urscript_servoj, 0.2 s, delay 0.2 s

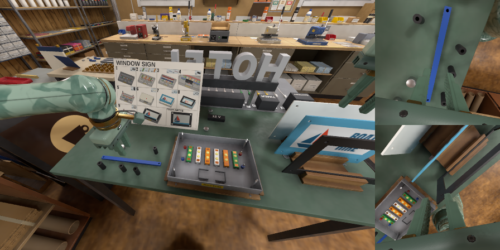R joints 156 68 -118 105 -116 136 25, 416 -379 286, 0 1 -100, -64 -77 -1, 25. L joints 113 52 -102 122 126 -101 1, 434 216 93, 1 0 -100, -99 15 -1, 25. Torso joints 259. Base. Head 0 44. Camera 181 0 448, 72 0 -69, 0 -100 0
servoj([2.7221, 1.1797, -2.0647, 1.8351, -2.0220, 2.3804, 0.4289]) # right
rq_move(198) # right
servoj([1.9809, 0.9127, -1.7811, 2.1235, 2.2023, -1.7668, 0.0217]) # left
rq_move(198) # left
set_torso([0.259])
set_base([0.000, 0.000, 0.0000])
set_head([0.0012, 0.7680])

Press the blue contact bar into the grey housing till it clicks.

servoj([2.7218, 1.1786, -2.0648, 1.8352, -2.0223, 2.3802, 0.4295]) # right
servoj([1.9704, 0.9370, -1.7862, 2.1251, 2.1894, -1.7639, 0.0170]) # left
